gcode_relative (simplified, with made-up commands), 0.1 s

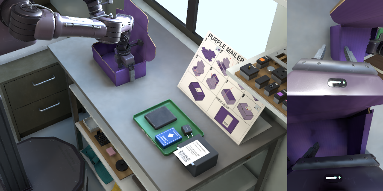R 526 -74 17, 5 -4 -100, -4 -100 4, 110. L 539 145 98, 10 -47 -88, -10 -88 46, 61. Base. Camera -205 -1352 1282, 39 60 -69, 84 -54 1

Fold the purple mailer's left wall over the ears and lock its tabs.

T2 G91 G1 X-1.4 Y-14.9 Z-0.9 A3.3 B-0.1 C0.4 S61.7
